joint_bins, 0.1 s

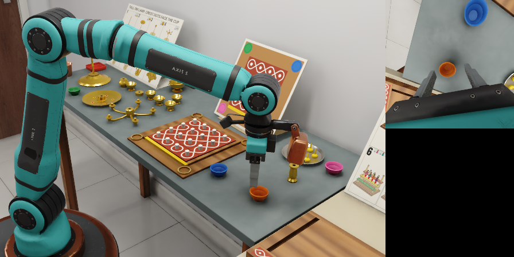R joints 47 10 95 0 75 -5, 537 -505 69, 0 1 -100, 66 75 0, 69. Camera -83 -1249 703, 45 76 -46, 86 -51 0

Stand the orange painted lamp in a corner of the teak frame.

128 129 129 128 126 129 160
